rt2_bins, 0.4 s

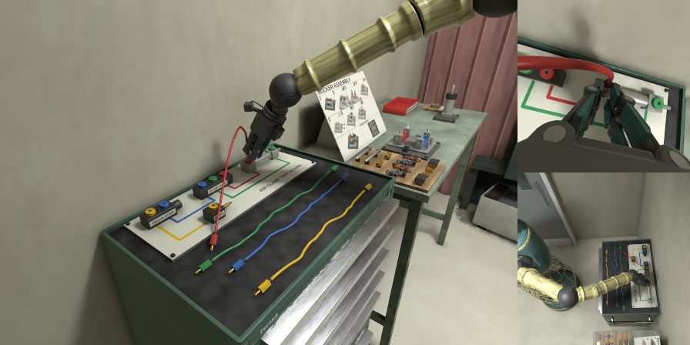R 987 -339 84, 52 -3 -86, -8 -100 -1, 13. Base. Camera 427 380 486, 53 -71 -47, -81 -59 -3

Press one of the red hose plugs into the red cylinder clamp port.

0 130 129 118 128 128 128 239 128 128 128
